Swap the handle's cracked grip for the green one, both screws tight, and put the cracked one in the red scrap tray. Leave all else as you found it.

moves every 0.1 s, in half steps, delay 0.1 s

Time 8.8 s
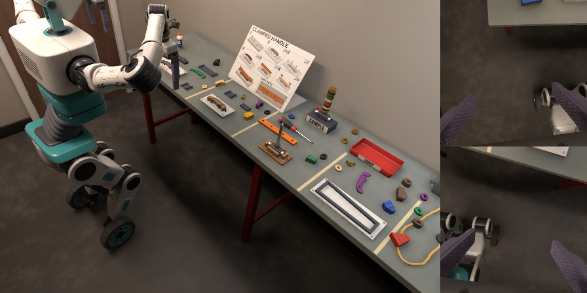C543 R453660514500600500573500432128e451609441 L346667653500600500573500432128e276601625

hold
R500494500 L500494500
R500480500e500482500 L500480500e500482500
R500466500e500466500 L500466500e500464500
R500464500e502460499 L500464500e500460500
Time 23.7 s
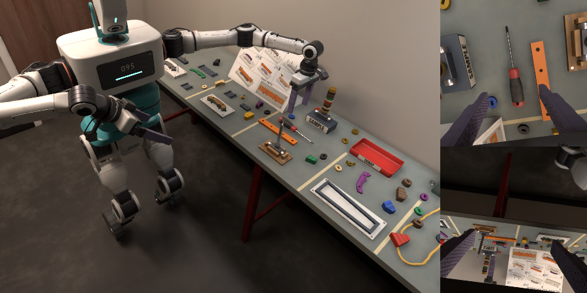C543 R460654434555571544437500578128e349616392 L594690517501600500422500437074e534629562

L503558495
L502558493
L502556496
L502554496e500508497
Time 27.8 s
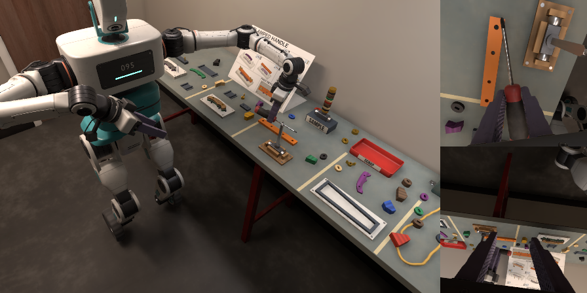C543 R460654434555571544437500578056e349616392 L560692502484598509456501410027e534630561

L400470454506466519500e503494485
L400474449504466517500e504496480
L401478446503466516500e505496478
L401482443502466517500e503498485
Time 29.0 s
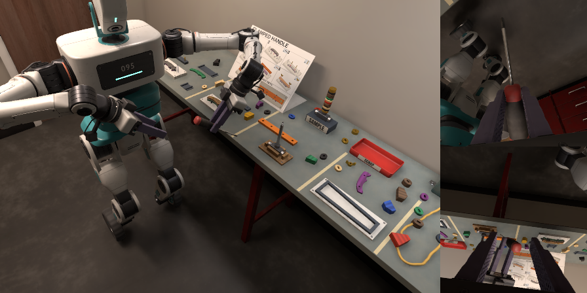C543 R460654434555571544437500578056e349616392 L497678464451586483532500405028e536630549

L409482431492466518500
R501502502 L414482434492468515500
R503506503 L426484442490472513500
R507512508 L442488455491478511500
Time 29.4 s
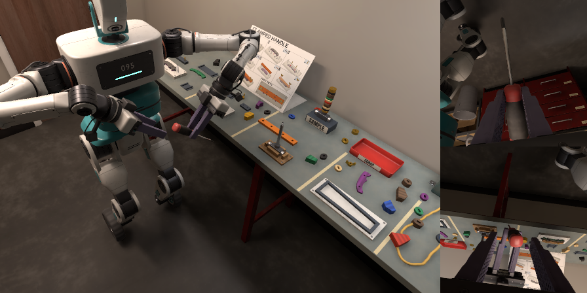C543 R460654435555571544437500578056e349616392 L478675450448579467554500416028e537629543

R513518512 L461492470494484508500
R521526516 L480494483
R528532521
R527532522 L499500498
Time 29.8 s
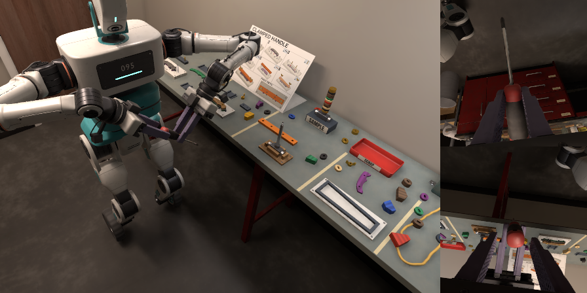C543 R463658437555571544437500578056e352616391 L471673445449575459562500421028e537629540

R523530517
R516522513 L500500500500498500500
R512514508
R507508505
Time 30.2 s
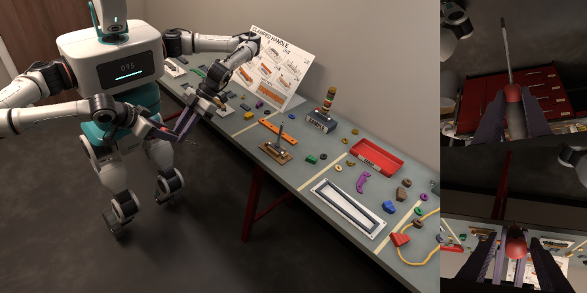C543 R468665441555571544437500578056e358617390 L471674444449575459562500422028e537629540

hold
R500500500
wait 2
R500500500500500500460
R500500500500500500460
R500500500500500500460
hold
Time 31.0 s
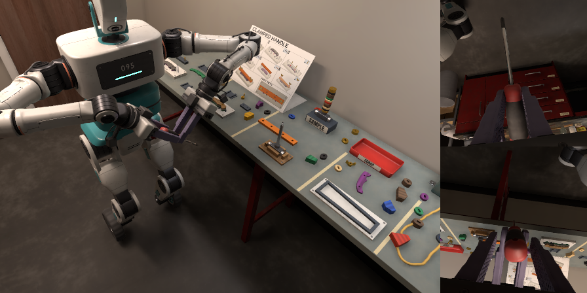C543 R469666442555571544437500578056e359618390 L471673444449575459563500422028e537629540

hold
R500500500500500500464
hold
hold
hold
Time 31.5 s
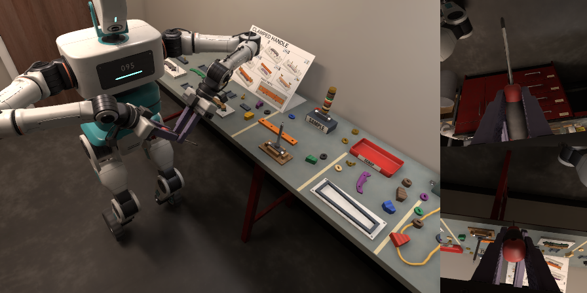C543 R468666442555571545437500578033e360618390 L471673444449575458563500422028e537629540

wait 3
B500500502
B500500508
B500500516
R502500499 B500500525
B500500534
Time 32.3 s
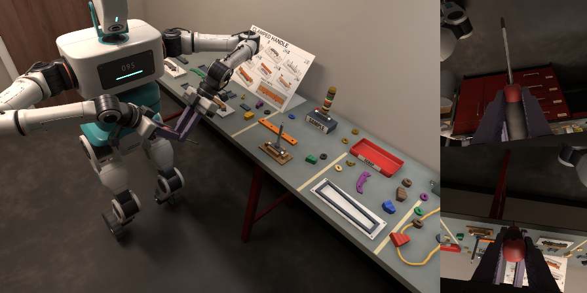C543 R471666444553571547434500575033e365618388 L473673446450575457566500424028e535629546

B500500543
R503500500 B500500550
L500498503 B500500556
B500500562
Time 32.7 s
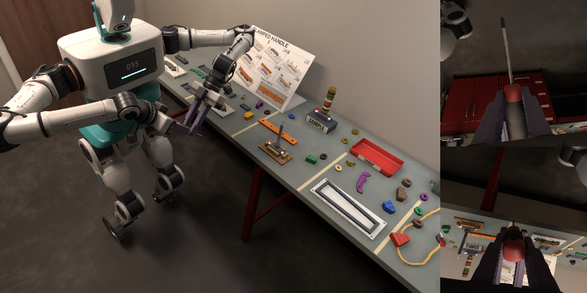C543 R478666452547571552426500567033e379618385 L481674455456575451574500433028e531629560

B500500568
B500500573
L498500501 B500500576
B500500578
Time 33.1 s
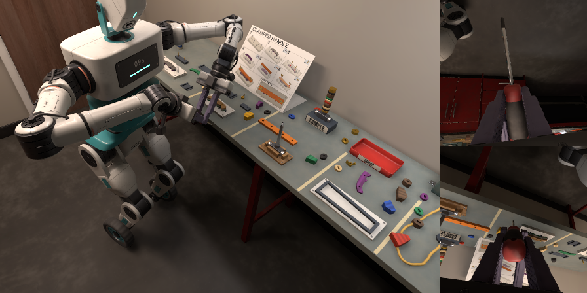C543 R491666472534571562412500548033e414618382 L492673475469575442588500452028e514629592

B500500579
B500500580
B500500580
B500500579
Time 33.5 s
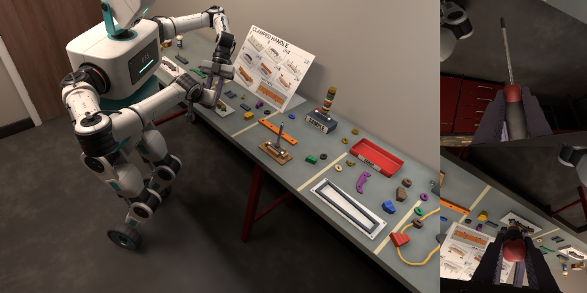C543 R498666494517571568403500525033e446618389 L499674497484575436597500475028e492629617

B500500576
B500500573
B500500568
B500500563
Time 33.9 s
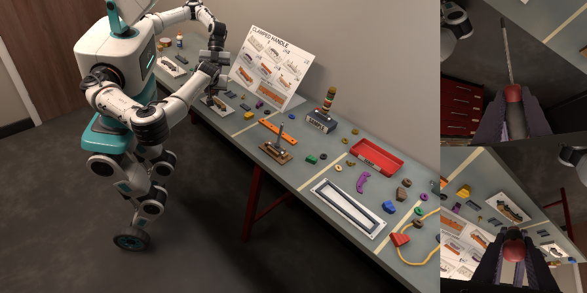C543 R500666514503571571400500505033e467618398 L501674517497575434600500495028e472629630

B500500557
B500500551
B500500543
B500500536
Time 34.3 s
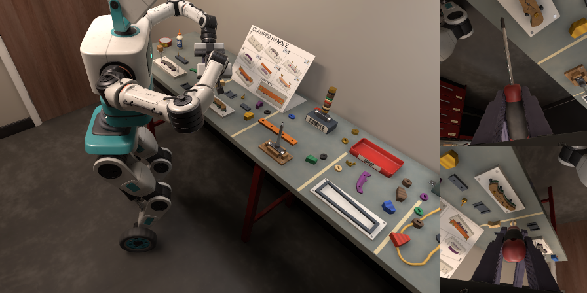C543 R498666533489571570401500485033e490618414 L498674536510575435599500515028e446629642

B500500527
R502500499 B500500519
L497498497 B500500510
R503500497
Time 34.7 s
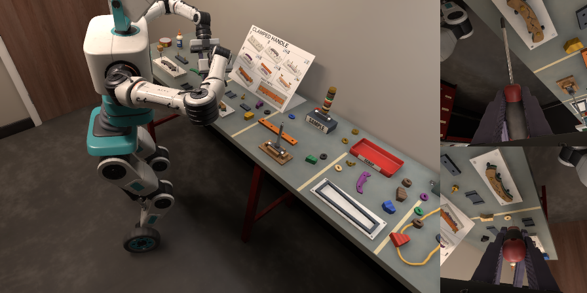C543 R497666540484571569403500478033e496618419 L496673543515575436597500522028e438629644

hold
L499500498
hold
hold
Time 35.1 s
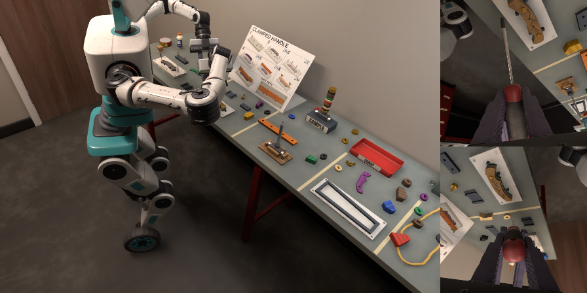C543 R497666539484571569403500478033e496618419 L496673543515575436597500522028e439628644

R500500500500500500500 L500500500500500500540
L500500500500500500540
L500500500500500500540
L500500500500500500540
L500500500500500500540
L500500500500500500531
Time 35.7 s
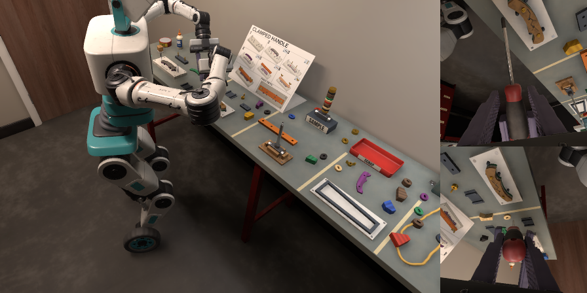C543 R497666539484571569403500478033e496618419 L496674543515575436597500523059e439629644

hold
hold
hold
hold
R501498502497504500500 L500496503
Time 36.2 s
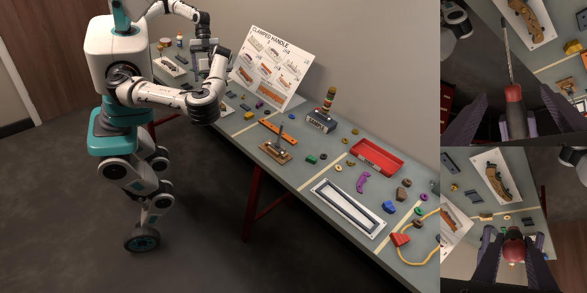C543 R497666540484571569403500478033e496618419 L496674543515575436597500523090e439629644

R507498502494510500500 L498490510
R514498507487522498500 L497480521502502499500
R522498510479538497500 L493472532503508500500
R529498512470552499500 L491472548508520501500
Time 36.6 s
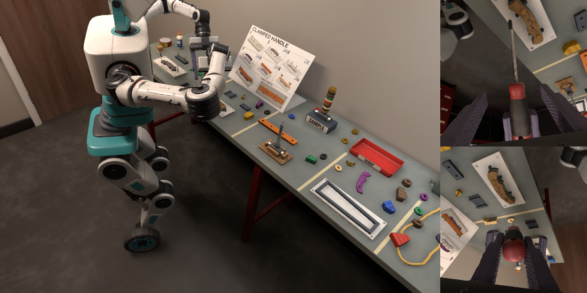C543 R499666540490574566401499486033e496613421 L496671545515576436598499522090e437628645

R535496513466560503500 L488482560517534501500
R536494511464566507500 L488492566523548502500
R533494511465568512500e487424611 L488506571528560499500
R529494512467566517500e486442612 L490514574532568494500
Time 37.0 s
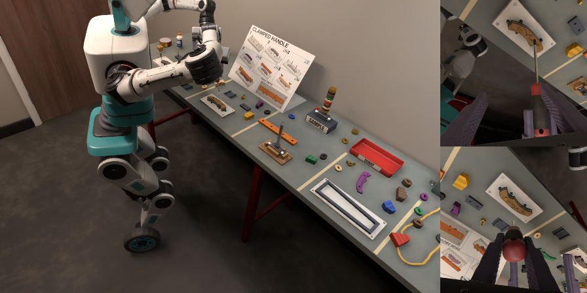C543 R506665543515590540407500536033e494591445 L493667559496584445600499492090e440625643

R526492512470566520500e488466608 L491516576532570491500
R523492512473566523500 L496516578531570487500
R519494513477562525500 L500516579530570482500
R515500514483552523500 L501516578526572478500e499484498
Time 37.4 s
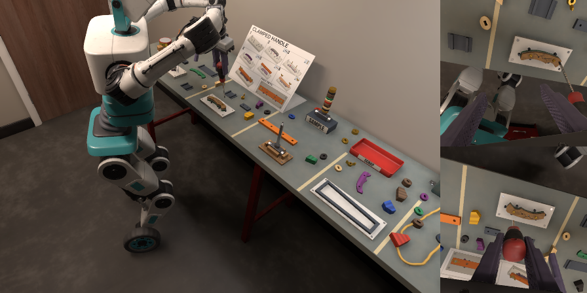C543 R512663546511599510436499577033e492587468 L491670576482594472582499442090e445623640

R512506511489540518500 L504516573523572475500
R508510506494526511500 L509520566521570472500
R503512503497512505500 L519528555516568470500
R500508500 L528538542511568470500
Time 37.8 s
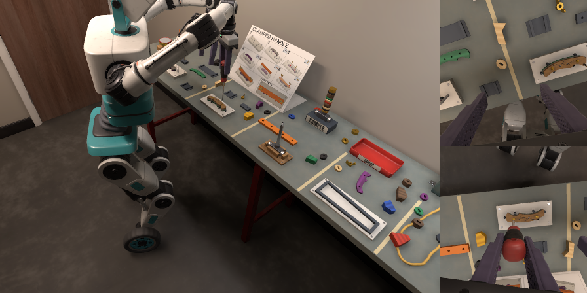C543 R514664548501600500458500591033e493590476 L492674590490599494546499411090e442622642

R500504500 L535546528505570469500
L533550514501570467500
L526552499498570467500
L516550481494570468500e441524524
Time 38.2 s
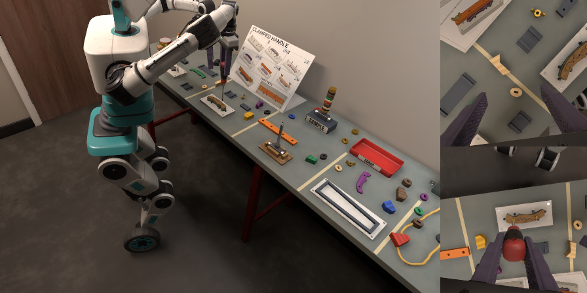C543 R514666548500600500460500591033e493591476 L498683597513599498494499400090e433628647

L504546465490570469500
L494544453485570471500
L488544447479570473500
L487540448478564477500
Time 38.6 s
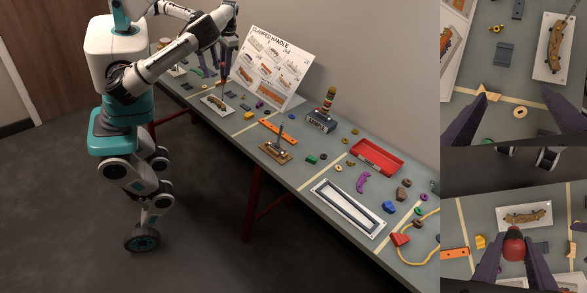C543 R514666548500600500459500591033e493591476 L500695588530592475438500422090e418635651

L485534452479556481500
L489526462484544487500
L493516477488530492500
L494508487492516497500
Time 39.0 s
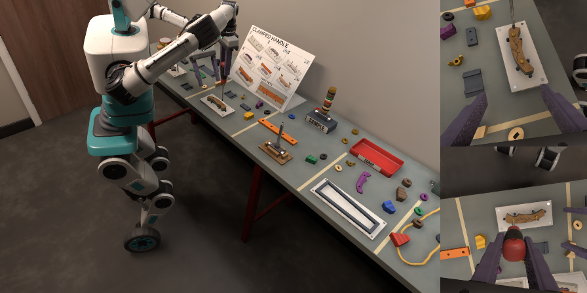C543 R514666548500600500459500591033e493591476 L497702579527583452413500451090e415639651

hold
L500500500
hold
hold
R503498497500526500500
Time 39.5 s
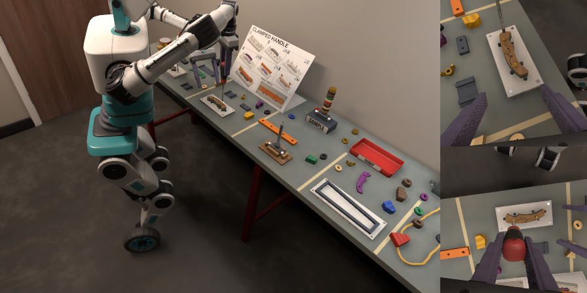C543 R514666548500600500459500591033e493591476 L497703578526582449411500455090e415639651

R506500495500552500500
R505502496500574500500
R500502497500590500500
R497502497500596500500
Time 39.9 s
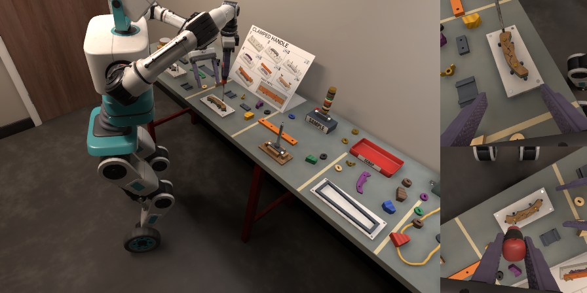C543 R515666547500600500503500600033e492589476 L497703578526582449411500455090e415639651

R496502498500596500500e477476510
R496504498500596500500
R497504500499594498500
R497502500498582501500
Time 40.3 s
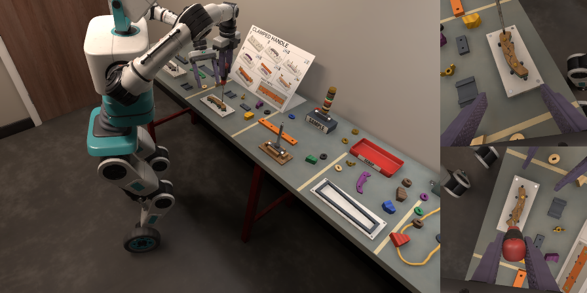C543 R514667547500600500569500572033e488584478 L497703578526582449411500455090e415640651

R498502501500562500500
R498502501500534500500
hold
R502498499500502500500
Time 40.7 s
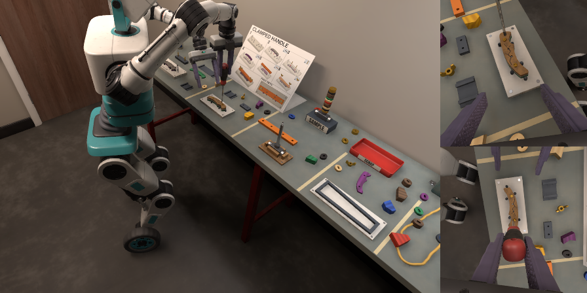C543 R513667547500600500591500541033e485582480 L497703578526582449411500455090e415640651

hold
R500500500
R501504502
R501508502
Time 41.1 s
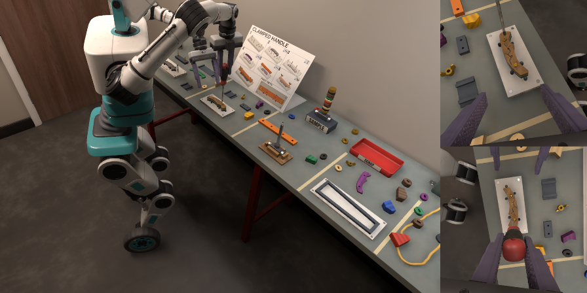C543 R514667547500600500591500541033e485582480 L497703578526582449411500455090e415640651

R504510502
R504510502
R503508500
R500508500
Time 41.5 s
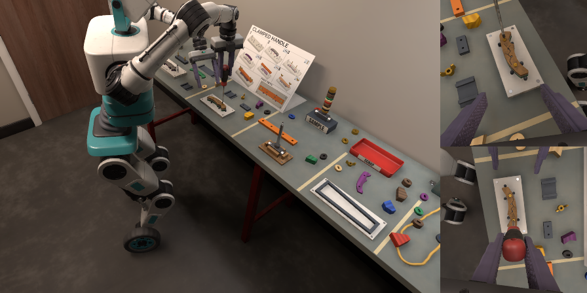C543 R514670547500600500591500541033e485583481 L497703578526582449411500455090e415640651

R500508500
R500508500500494500500
R500506500500464500500
R501504502500432500500
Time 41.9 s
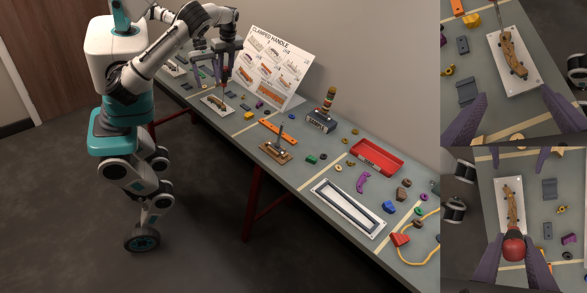C543 R514671547500600500589500546033e486584481 L496703578526582449411500455090e415640651

R501504502500408500500
R501504502500396500500
R501504502500392500500
R501504502501390502500
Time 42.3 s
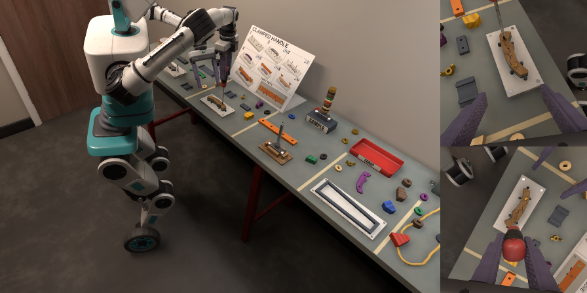C543 R514671548500600500538500593033e490588479 L496703578526582449411500455090e415640651

R501504502501390502500e518522493
R500504503500390500500
R498504501500390500500
R498504501500390500500
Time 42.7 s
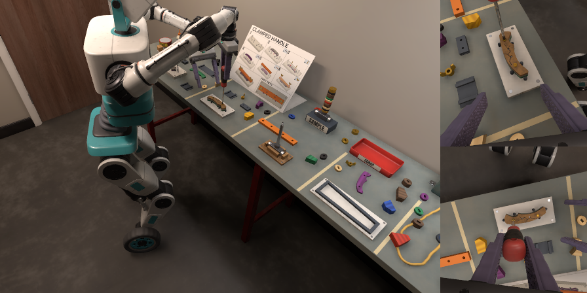C543 R514671548500600500457500590033e494593477 L496703578526582449411500455090e415640651

R498504501500392500500
R498504501500392500500
R499504498500390500500e512518495
R499504498501390502500
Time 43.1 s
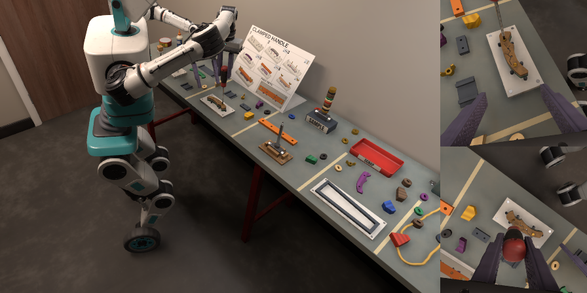C543 R514671549500600500404500529033e497598476 L496703578526582449411500455090e415640651

R499504498500390500500
R499504498500390500500
R499504498500390500500
R499504498500392500500e507516496
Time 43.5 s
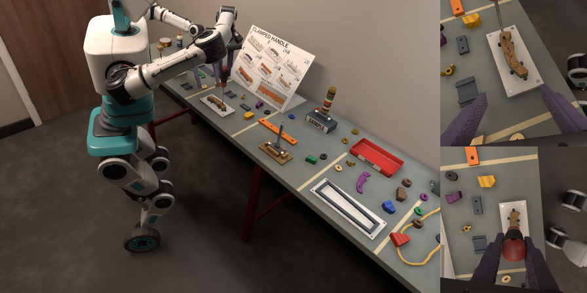C543 R513671548500600500414500449033e499602475 L496703578526582449411500455090e415639651

R500504497500392500500
R500504497500390500500
R500504497500390500500
R502504499500392500500
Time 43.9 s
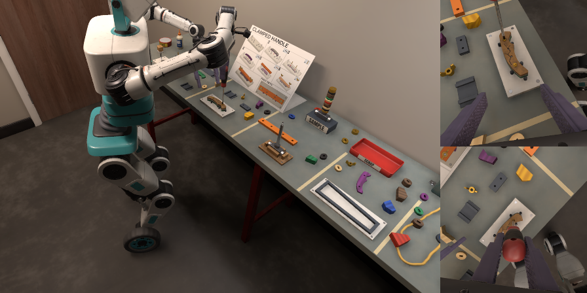C543 R513671548500600500490500401033e501607474 L496703578526582449411500455090e415639651

R502504499501400502500e505512496
R502504499501418502500
R500502500
R500500500500498500500
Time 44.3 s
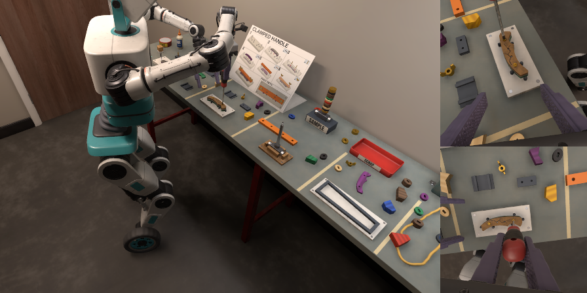C543 R513671547500600500544500410033e502608474 L496703578526582449411500455090e415639651

R498494501500510500500
R498490501500510500500
R498490501500532500500
R498496501500560500500
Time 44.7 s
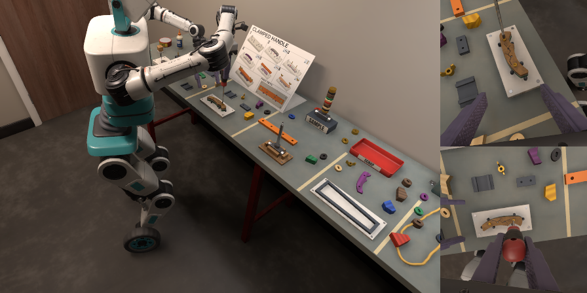C543 R513669548500600500531500405033e502607474 L497703578526582449411500455090e415639651

R500500503500586500500
R500500503500600500500
R500498503500606500500e492478499
R501498502500608500500
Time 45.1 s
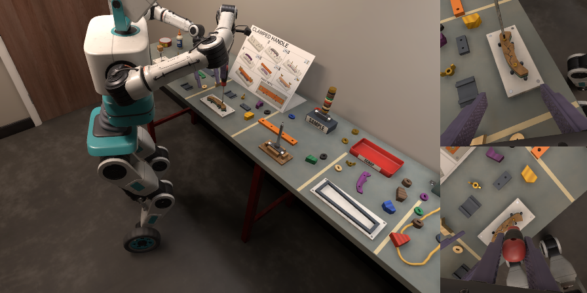C543 R513669548499600500470500405033e501606474 L497703578526582449411500455090e415639651

R503500503500608500500
R503500503500608500500
R503498503502608499500
R501500502500608500500
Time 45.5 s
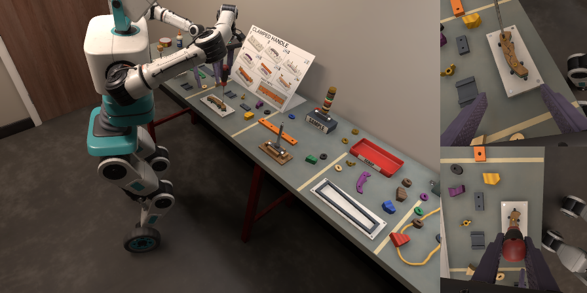C543 R514669549500600500409500458033e499602475 L497703578526582449411500455090e415639651

R502500499500610500500e488476505
R503498500500610500500
R503500500500608500500
R502500499500608500500
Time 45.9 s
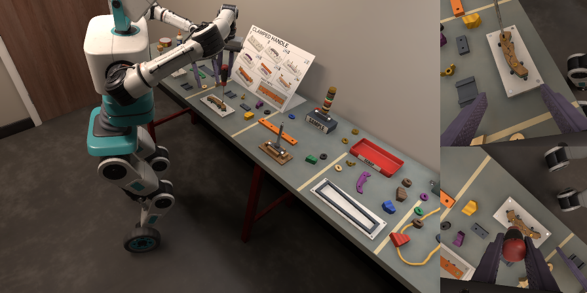C543 R514669549500600500412499548033e496596476 L496703578526582449411500455090e415639651

R503500497499608498500
R503500497499608498500e484476509
R502498499500608500500
R500498497500608500500
